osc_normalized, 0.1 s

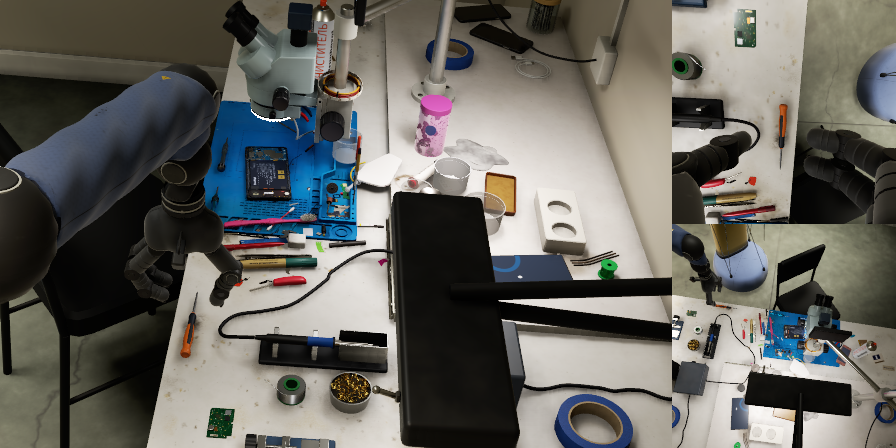R 624 -549 883, 4 6 -100, -70 71 1, 58, tips 0 -48 175, 15 32 161, -15 32 161. Camera -10 -1419 1888, 58 53 -62, 72 -69 8

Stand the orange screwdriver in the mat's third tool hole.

[0.000, 0.000, 0.000, 0.000, 0.000, 0.000, 0.47, 0.000, 0.023, -0.033, 0.000, 0.010, -0.004, 0.000, 0.010, -0.004]
